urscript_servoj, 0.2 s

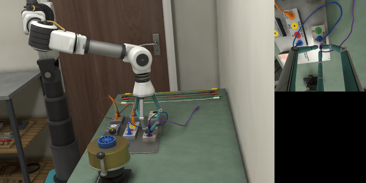R joints 83 75 -102 87 89 -71 59, 498 -598 56, 0 0 -100, 68 -74 0, 17, tips 0 -15 199, 13 7 199, -12 7 199. Torso joints 458. Base. Camera 516 -1955 664, -3 95 -31, 99 0 -11
servoj([1.4478, 1.3164, -1.7723, 1.5206, 1.5502, -1.2468, 1.0375])
rq_move(231)
set_thumb([0.000, -0.015, 0.199])
set_index([0.013, 0.007, 0.199])
set_middle([-0.012, 0.007, 0.199])
set_torso([0.458])
set_base([0.000, 0.000, 0.0000])

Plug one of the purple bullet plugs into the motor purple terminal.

servoj([1.4986, 1.3448, -1.7358, 1.5610, 1.5505, -1.3330, 1.0467])
rq_move(219)
set_thumb([0.000, -0.018, 0.199])
set_index([0.017, 0.010, 0.200])
set_middle([-0.016, 0.009, 0.199])
set_base([0.000, 0.000, -0.0004])
